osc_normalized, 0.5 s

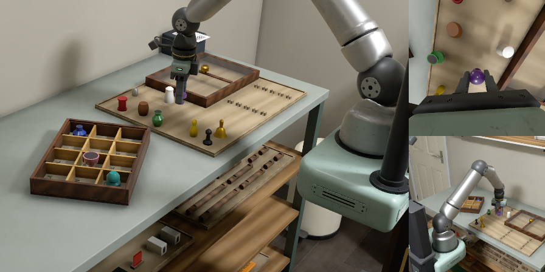R 592 17 63, 0 0 -100, 43 -90 -1, 32. Camera -344 1392 834, 46 -75 -47, -83 -56 8

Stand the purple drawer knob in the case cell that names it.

[0.091, 0.620, 0.194, 0.000, -0.005, 0.058, 0.59]
